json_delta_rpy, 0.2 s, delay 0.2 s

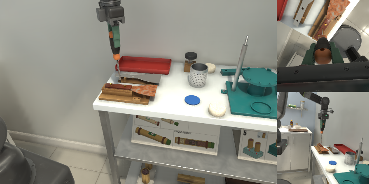R 529 -96 227, 0 0 -100, -68 -73 0, 31. Base. Camera -61 -446 492, 74 34 -58, 39 -92 -5

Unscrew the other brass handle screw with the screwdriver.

{"arm": {"position": {"x": 0.8, "y": -3.5, "z": -1.0}, "rotation": {"roll": 0.1, "pitch": 0.0, "yaw": -23.8}, "grip": 0.00}}
